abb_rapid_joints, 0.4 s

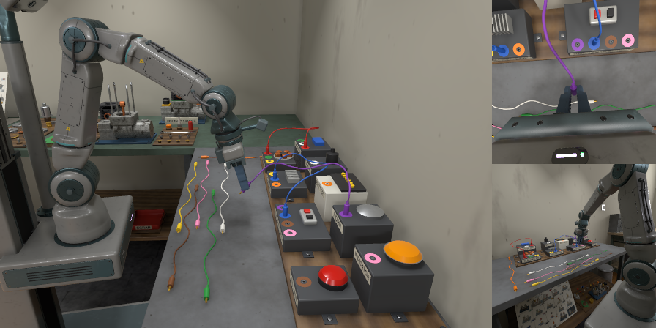R joints -3 9 -24 111 10 46 -19, 513 -144 114, 26 -3 -96, -14 -99 0, 11. Torso joints 345. Camera 366 -942 495, 17 91 -37, 98 -19 0
MoveAbsJ [-2.7,9.0,-24.1,110.7,9.9,46.3,-18.7], vmax, fine, tool0;
g_MoveTo 10.5;
Set_torso [344.7];

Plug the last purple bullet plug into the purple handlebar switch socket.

MoveAbsJ [4.7,1.9,-22.1,124.1,38.8,23.3,-55.0], vmax, fine, tool0;
g_MoveTo 0.1;
